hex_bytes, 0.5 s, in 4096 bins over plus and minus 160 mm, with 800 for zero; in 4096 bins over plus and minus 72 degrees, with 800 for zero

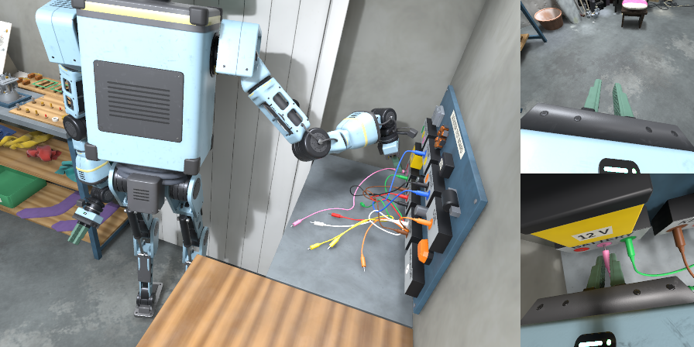R 588 695 1096, 51 84 -18, -32 0 -95, 10. L -606 1094 994, -33 55 -77, -84 20 50, 22. Base. Camera 1598, 6 58 82, 99 -11 0

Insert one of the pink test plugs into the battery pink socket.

88480085B800800800FF3800800800800800800CCE801804801
